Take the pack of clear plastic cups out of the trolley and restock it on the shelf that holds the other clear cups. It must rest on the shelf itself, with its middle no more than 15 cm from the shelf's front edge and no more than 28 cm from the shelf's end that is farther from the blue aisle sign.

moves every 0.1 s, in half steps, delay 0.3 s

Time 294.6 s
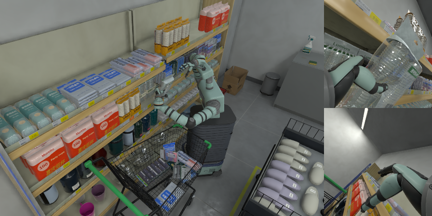C539 R544700608444565449452424456081t513490603i518589604m503590605e577719710 L506757645554513583572543446029t511485604i517444605m504441606e563785567

L463518539501498496500
L473534531499498496500
L479540520493498492500
L486538515490500488500
L489530514489500485500
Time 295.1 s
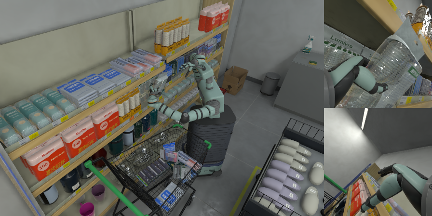C539 R544700608444565449452424456081t513490603i518589604m503590605e577719709 L494760656555511583573542446029t511485604i517444605m504441606e552785582

L489522514487500485500
L489514514487498485500
L489508514487498485500
L491506512489500485500
L492506510488500487500
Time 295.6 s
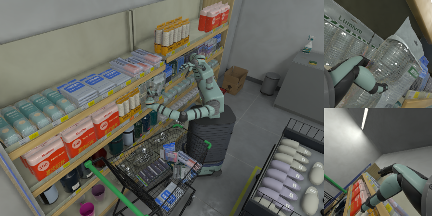C539 R544700608444565449452424456081t513490603i518589604m503590605e577719709 L489770659556512582578527443029t511485604i517444605m504441606e550786586

L494504511490498490500
L498502510493500492500
L501498506
L503498505498500500500
hold
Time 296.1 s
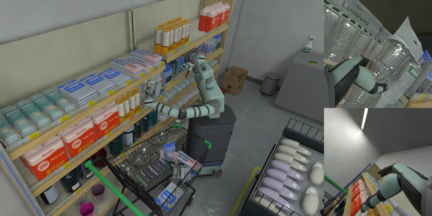C539 R544700608444565449452424456081t513490603i518589604m503590605e577719709 L485772662557513581580512442029t511485604i517444605m504441606e548783590

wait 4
Lt503480496
Lt502489499i501502500m500501499
Lt502505501i501487502m500487500
Lt502516500i501477500m500482500
Lt502514500i500480499m500482499
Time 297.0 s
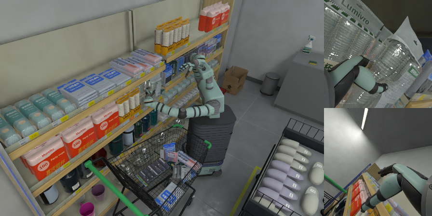C539 R544700608444565449452424456081t513490603i518589604m503590605e577719709 L485772662557513581580510441030t511485604i517444605m504441606e548782591

Lt501511499i500486498m499486498
Lt501507499i500492498m499489498
Lt501503499i500497499
Lt500499500i500501500m500496499
Lt500497500i500504501
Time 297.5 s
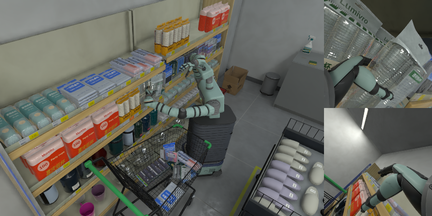C539 R544700608444565449452424456081t513490603i518589604m503590605e577719709 L485772662557513581580510441075t513505604i518416605m504418605e548782591

Lm500499500
L504498501
Lm500501501
L504496501
L506496501m500501500
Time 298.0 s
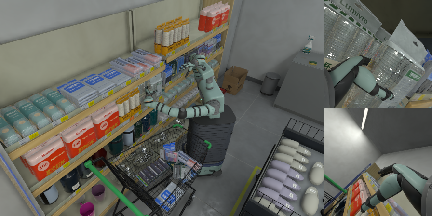C539 R544700608444565449452424456081t513490603i518589604m503590605e577719709 L485772662557513581580510441075t513504604i518418605m503415604e548782591

L504496499m500501500
L502498498m500501500
L502498498m500501500
L501498496
L499496494500498500500
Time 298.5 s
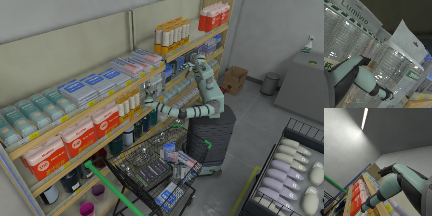C539 R544700608444565449452424456081t513490603i518589604m503590605e577719709 L486772661557513581580510441073t513503604i518418605m503417605e548782590

L499496494500496500500
L498498491500496500500
L494496489500494500500
L491496486500492500500
L490496481500488500500
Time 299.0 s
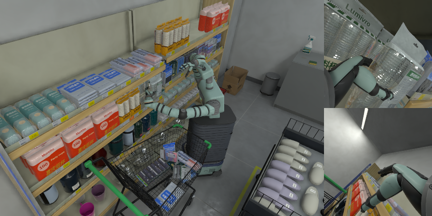C539 R544700608444565449452424456081t513490603i518589604m503590605e577719709 L485772659556513582581510443073t513503604i518418605m504418605e549782590

L487498477500484500500
L485498474500482500500
L486496472500482500500
L488496469500482500500
L493496468500482500500
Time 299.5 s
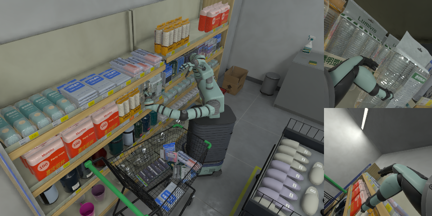C539 R544700608444565449452424456081t513490603i518589604m503590605e577719709 L481773653547513588587510452073t513503604i518418605m504418605e550783586

L499496465500482500500
L521494462500484502500
L542490458498486502500e549484437
L560486452498490500500e562466434
L573482448500494500500e569458437
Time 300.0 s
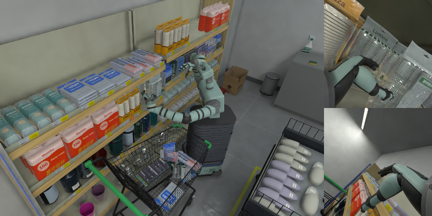C539 R544700608444565449452424456081t513490603i518589604m503590605e577719709 L478772645533512594594510466073t513503604i518418605m504418605e555783577

L578482452e571460446
L575482457e569466456
L567486464e559480466
L558488470e551488474
L544488479
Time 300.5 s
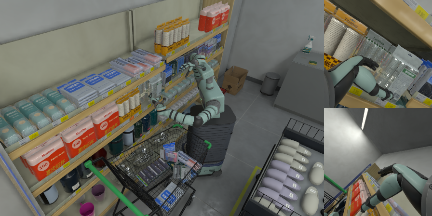C539 R545700608444565449452424456081t513490603i518589604m503590605e577719710 L495769630523513596596511475073t513503604i518418605m504418605e574775559

L527492488
L513494497
hold
hold
hold
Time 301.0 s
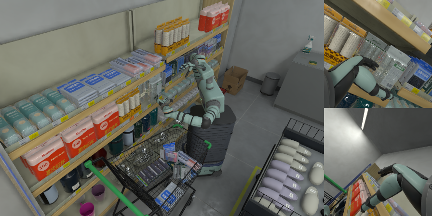C539 R544700608444565449452424456081t513490603i518589604m503590605e577719710 L507767624524513596596510475073t513503604i518418605m504418605e588771552

hold
hold
hold
hold
hold
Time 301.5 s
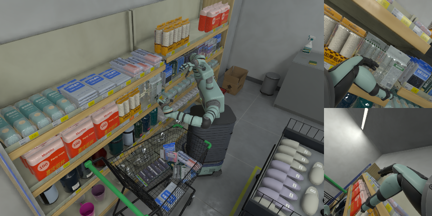C539 R544700608444565449452424456081t513490603i518589604m503590605e577719710 L507767624524513596596510474073t513503604i518418605m504418605e588771552

hold
hold
hold
hold
hold
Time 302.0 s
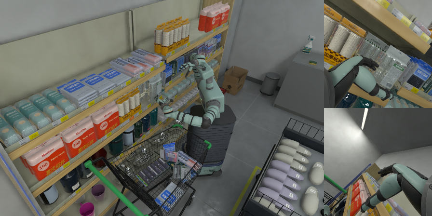C539 R544700608444565449452424456081t513490603i518589604m503590605e577719710 L507767624525513596596510474073t513503604i518418605m504418605e588771552

done
